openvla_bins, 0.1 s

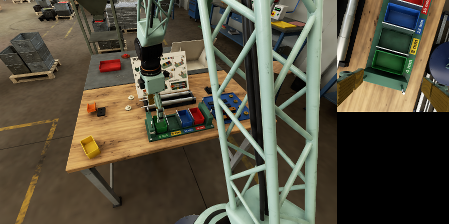R -69 -8 802, 2 70 71, 38 66 -65, 134. Base. Head -15 45. Camera 738, 0 -71 -71

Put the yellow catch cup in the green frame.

110 133 123 128 126 126 194 128 128 128 128 128
